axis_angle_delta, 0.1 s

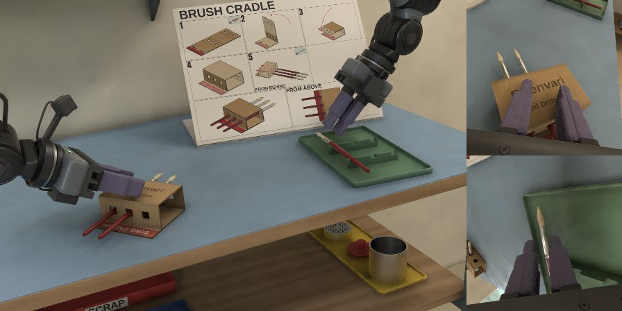R 332 -389 47, 29 56 -77, -36 -69 -63, 17. L 388 44 62, -12 -86 -49, -99 14 0, 30. Base. Camera -332 447 413, 71 -61 -37, -67 -74 -8

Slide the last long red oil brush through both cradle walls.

right position: 0.3 0.9 -1.2; rotation: -0.88 0.39 0.26 0.1
left position: -0.1 0.1 -0.3; rotation: 0.99 0.06 0.12 0.5
base: 0.0 0.0 0.0
